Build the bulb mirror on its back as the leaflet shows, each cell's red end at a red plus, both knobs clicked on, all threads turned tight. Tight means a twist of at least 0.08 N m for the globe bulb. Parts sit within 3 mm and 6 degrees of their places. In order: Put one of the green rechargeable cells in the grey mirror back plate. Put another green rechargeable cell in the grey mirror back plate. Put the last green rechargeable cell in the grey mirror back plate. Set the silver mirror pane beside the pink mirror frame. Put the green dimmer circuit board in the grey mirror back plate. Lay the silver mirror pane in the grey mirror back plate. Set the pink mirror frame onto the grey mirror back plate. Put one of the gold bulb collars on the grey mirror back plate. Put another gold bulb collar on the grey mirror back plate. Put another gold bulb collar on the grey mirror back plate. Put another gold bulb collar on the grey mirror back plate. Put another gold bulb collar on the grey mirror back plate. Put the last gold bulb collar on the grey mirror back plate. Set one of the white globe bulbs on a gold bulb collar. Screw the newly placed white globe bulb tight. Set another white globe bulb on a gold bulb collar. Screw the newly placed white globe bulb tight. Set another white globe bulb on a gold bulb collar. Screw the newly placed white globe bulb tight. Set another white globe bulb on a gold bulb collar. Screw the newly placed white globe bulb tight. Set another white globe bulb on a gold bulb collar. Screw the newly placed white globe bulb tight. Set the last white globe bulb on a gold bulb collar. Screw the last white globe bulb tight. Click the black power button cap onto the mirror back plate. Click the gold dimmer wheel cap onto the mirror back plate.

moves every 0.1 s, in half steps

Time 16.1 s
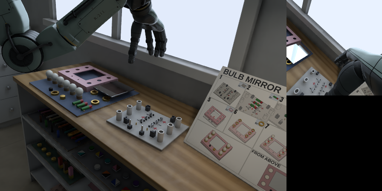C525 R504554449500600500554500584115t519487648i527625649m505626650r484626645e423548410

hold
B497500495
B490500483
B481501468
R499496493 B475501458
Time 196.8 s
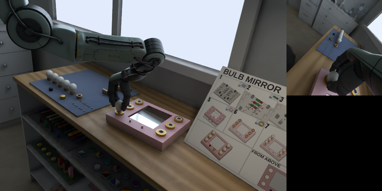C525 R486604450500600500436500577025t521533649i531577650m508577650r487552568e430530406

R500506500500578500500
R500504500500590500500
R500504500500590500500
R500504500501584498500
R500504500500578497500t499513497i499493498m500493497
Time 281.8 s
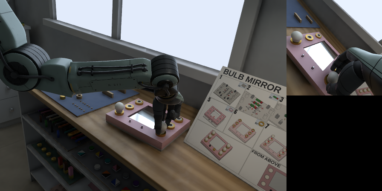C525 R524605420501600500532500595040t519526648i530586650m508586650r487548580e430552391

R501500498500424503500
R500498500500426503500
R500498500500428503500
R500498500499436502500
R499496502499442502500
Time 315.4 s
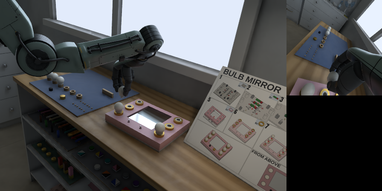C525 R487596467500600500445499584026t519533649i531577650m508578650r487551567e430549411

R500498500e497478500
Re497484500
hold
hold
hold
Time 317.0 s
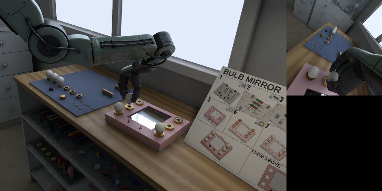C525 R495600462500600500436500577026t519533649i531577650m508578650r487551567e438540412

hold
R499506502
R499514502
R502516501502500501500
R502512501
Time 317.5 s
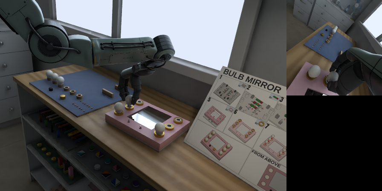C525 R495603462500600500436500577026t519532649i531577650m508578650r487551567e439540412

R500510500
R499508502
R499508502
hold
Rt500515496m501494498
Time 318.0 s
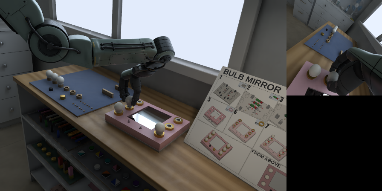C525 R495604462500600500436500577026t520532649i531576650m508578650r487551567e439540412

hold
R499506502500506500500
R499506502500536500500
R499506502500568500500
R500506500500582500500
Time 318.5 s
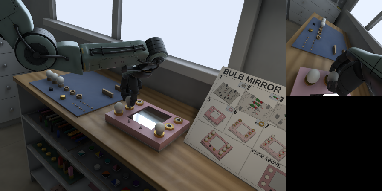C525 R495604462500600500466500594025t519532649i531576650m509578649r487551567e432545408

R500506500500584500500
R500506500500582500500
R500506500500576500500
R500504500500572500500
R498504499501570498500
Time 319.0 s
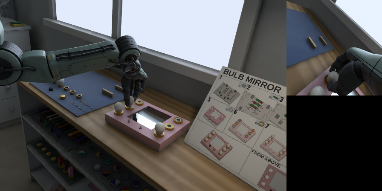C525 R495604462499600500539500592025t519532649i531576650m509578650r487551567e411554402

R498504499500566497500
R500504500498560499500t502516496
R500504500500558500500
R498504499500558500500
R498504499498558499500
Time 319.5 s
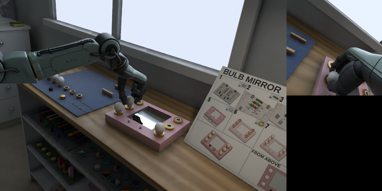C525 R495604462499600501583500556025t519533648i531576650m509578650r487551567e399557400

R498504499498556499500
R498504499500556500500
R498504499500556500500
R498504499497558500500
R498504499497558500500t503515496
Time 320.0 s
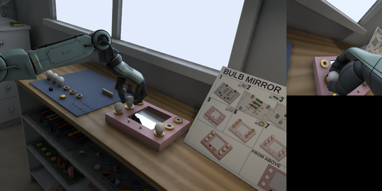C525 R495604462500600500600500505025t519533648i531576650m509578650r487551567e398557402

R498504499499562502500
R498504499499568502500
R498504499499570502500
R498504499499574502500
R497504500499578502500
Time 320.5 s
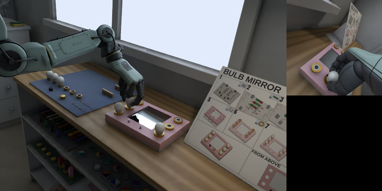C525 R495604462500600501581500442025t520533648i531577650m509578650r487551567e406554413

R498504499499582502500
R498502499499582502500
R497502500499582502500t501514497i498492498m499494498
R498502499497560503500t500507499i499496499m500497499
R500500500499526504500t499500500i500499500m501500500
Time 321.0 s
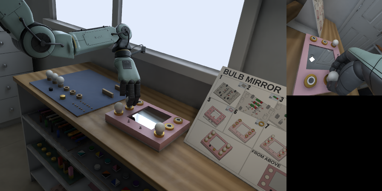C525 R496604462500600500528500404026t520532649i531577650m509578650r487551567e421544429

Rt500499500i500501500m500501500
Rm500501500
R499500502500498500500t500500499i500501500m500501500
Rt500499500i500501500m500502500
Rt500496500i500504500m500504500
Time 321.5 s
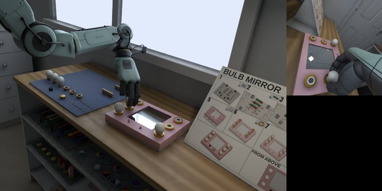C525 R495604462500600500528500404031t520530648i532579650m509581650r487551567e422543430

R500498500t500498500i500502500m500502500
Rt500496500i500506500m500504500r500499503
Rt500498500i499504500r500499506
Rt499499500m499502500r500499506
Rr500499507
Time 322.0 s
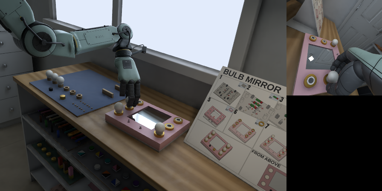C525 R495604462500600500528500404040t520527648i531585650m508585650r487550574e422543430

Rr500499506
R500500500500490500500r500499505
R500500500500458500500
R500500500500428500500
R498500499501418498500
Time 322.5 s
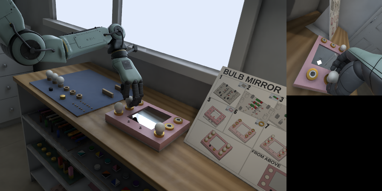C525 R495604462499600500562501421039t519527648i531585650m508585650r487549579e415548424

R498500499501418498500
R500500497500420497500
R501500498501424498500
R500500500501428498500
R498500499501432498500
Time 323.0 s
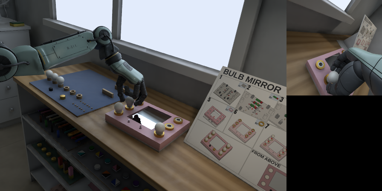C525 R495604462499600499599501484039t519527648i531585650m508585650r487549579e402556408

R498500499501438498500
R501500498501442498500
R501500498503442500500
R500500500503442500500
R500498500503444500500
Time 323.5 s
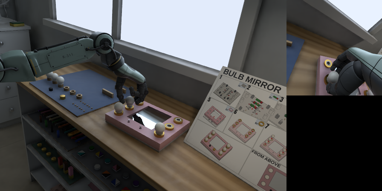C525 R495604462500600500592500540039t519527648i531585650m508585650r487549579e397557401

R501500498501446498500
R501500498500446500500
R500500500502444501500
R502498501502444501500
R501500498502444501500
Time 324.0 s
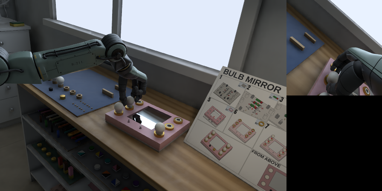C525 R495604462500600500558500581039t519527648i531585650m508585650r487549579e402557400

R501500498502438501500
R500500500500434500500
R500500500500432500500
R501500498499426502500
R501498498499422502500
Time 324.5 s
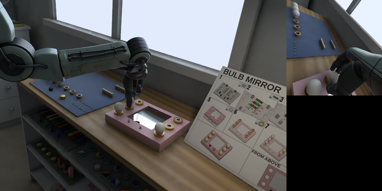C525 R495604462501600500494500600039t519527648i531585650m508585650r487549579e418552403

R502498501500420503500
R500500500500416503500
R500500500499414502500
R500498500497416500500
R500498500497418500500
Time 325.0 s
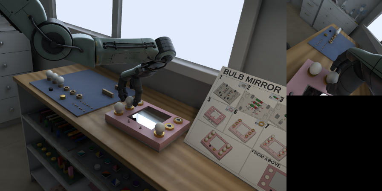C525 R496604462501600501424500565039t519527648i531585650m508585650r487549579e440539413

R500498500496418502500
R500498500496416502500
R500496500499438502500
R497496500499474502500
hold
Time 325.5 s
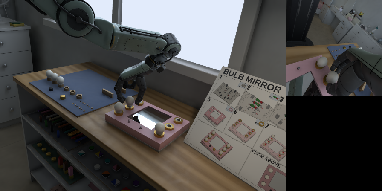C525 R495604462499600501402499518039t519527648i531585650m508585650r487549579e452524425

Ri500498500
R501500498t500503500i500495500m500496500
Rt500504500i500494500m500495500
Rt500504500i500494500m500495500
Rt500504500i500493500m500495500
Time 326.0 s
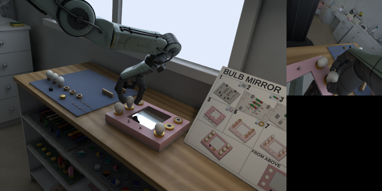C525 R495604462499600501402499519030t519530649i531579650m508580650r487549579e453524425

Rt500499500i500494500m500495500
Ri500499499m500495500
Rt500502500i500496499m500499500
Rt501509499i499494499m500499499r500500499
Rt501513497i499492498m500497498r500500496
Rt501511498
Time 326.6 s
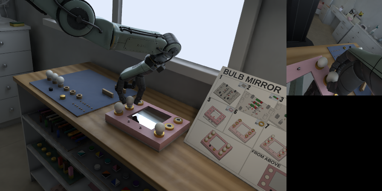C525 R495604462499600500402499519026t519531648i531576651m508577650r487549577e453524425

Rt501511498i499491498m500495499r500500496
Rt501511498m500495499r500500497
Rt501512498r500500497
Rm500495498r500501497
R500500500r500501497
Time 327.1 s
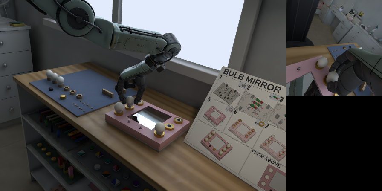C525 R495604462499600500402499519026t519531649i531576651m508576650r487550572e453524425

R500500500498522499500r500501497
R500500500498556499500
R500500500500576500500t502513497i498491497r500501497
R501500498503584500500t503515496m499494498
R501500498501584498500i498490497r500501498
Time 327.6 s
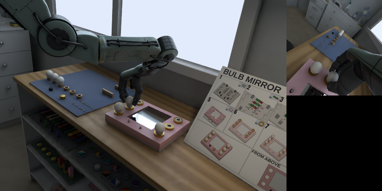C525 R495604462500600500430500571025t519532649i531576651m508577650r487551568e443536415

R500500500500584500500
R500500500501586498500
R498500499501586498500
R498500499501582498500
R498500499501580498500
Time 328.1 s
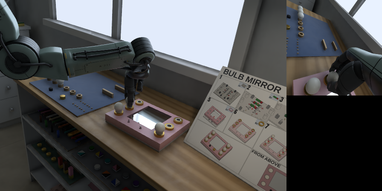C525 R496604462499600500503500600025t519532649i531576651m507576650r487551567e421551404

R498498499501576498500
R498498499500570500500
R497498500500568500500
R497498500500564497500
R497498500500558497500
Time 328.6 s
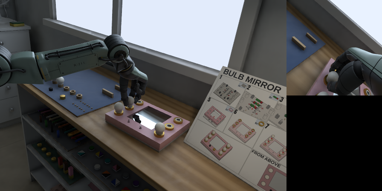C525 R496604462499600500564500577025t519532649i531576651m507576650r487551567e404556400

R497498500498556499500
R497498500498556499500
R497498500500556500500
R497498500500556500500
R497498500498556499500
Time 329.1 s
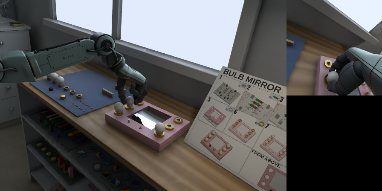C525 R496604462500600501594500533025t519532648i531576651m507576650r487551567e397557400

R499498502498556499500
R499498502500558500500
R499498502499558502500
R497498503497562500500
R497498503497566500500
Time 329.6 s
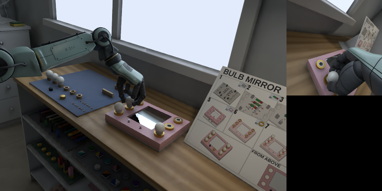C525 R496605462500600501597500476025t519532648i531576651m507576650r487551567e400556406

R499498502499570502500
R499498502499576502500
R497498503499580502500
R497498503499582502500
R500496503499582502500
